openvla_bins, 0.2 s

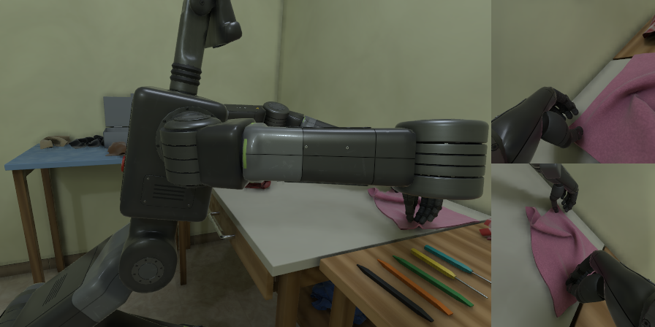R 442 141 742, -2 96 27, 82 -14 56, 0, tips 14 42 124, 20 48 124, 3 54 126, -13 47 122, -28 49 110. L 547 84 970, 34 91 25, -94 33 9, 23, tips 15 -28 124, 21 -65 125, 4 -66 125, -13 -66 122, -28 -68 110. Base. Camera 1139, 4 -96 -26

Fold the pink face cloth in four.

119 128 126 128 128 128 0 128 128 128 128 128 128 128 128 128 128 128 128 128 128 128 125 128 130 128 128 127 81 128 128 128 128 128 128 128 128 128 128 128 128 128 128 128 128 128 128
